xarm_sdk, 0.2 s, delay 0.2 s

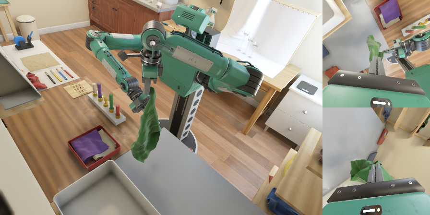R 500 212 1052, 5 93 -36, -59 32 74, 2. L 582 234 1274, 0 -1 -100, -63 -78 0, 2. Base. Camera 991 646 1727, -58 -46 -67, -71 69 14
right.set_servo_cartesian([500.2, 211.7, 1052.5, 115.7, 34.6, -167.9])
right.set_gripper_position(14)
left.set_servo_cartesian([581.8, 233.9, 1274.0, 179.7, -0.5, -39.1])
left.set_gripper_position(13)
base.move(0.0, 0.0, 0.0)

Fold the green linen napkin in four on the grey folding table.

right.set_servo_cartesian([501.5, 210.4, 1052.3, 115.7, 34.7, -168.0])
right.set_gripper_position(0)
left.set_servo_cartesian([583.0, 232.4, 1273.8, 179.8, -0.4, -39.2])
left.set_gripper_position(0)
base.move(-5.7, 6.2, -0.5)
